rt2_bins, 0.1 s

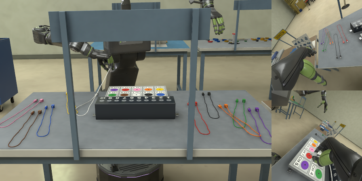R 331 -213 171, -2 36 -93, 29 89 34, 3, tips 16 34 124, 16 59 125, 6 46 63, -10 43 56, -22 42 51. L 406 383 346, 0 0 -100, -100 0 0, 96, tips 15 12 123, 21 -106 124, 4 -106 125, -13 -107 122, -28 -104 102. Base. Camera 1785 -620 530, -89 34 -31, 36 93 -2

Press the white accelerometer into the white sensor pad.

0 137 135 132 125 109 142 255 128 130 127 129 126 127 128 128 128 128 128 128 128 128 128 128 128 128 128 128 128 0 128 128 128 128 128 128 128 128 128 128 128 128 128 128 128 128 128 128
